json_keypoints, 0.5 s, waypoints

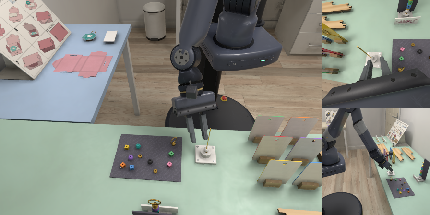R 478 -271 65, 62 4 -79, 7 -100 1, 24. Camera 819 -419 566, -69 9 -72, 18 98 -4
{"arm": {"points": [404.5, -276.1, 159.8, 476.8, -249.2, 65.2, 480.0, -293.3, 65.5]}}

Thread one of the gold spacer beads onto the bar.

{"arm": {"points": [437.4, -394.5, 156.5, 513.1, -385.9, 61.5, 507.0, -426.7, 61.9]}}
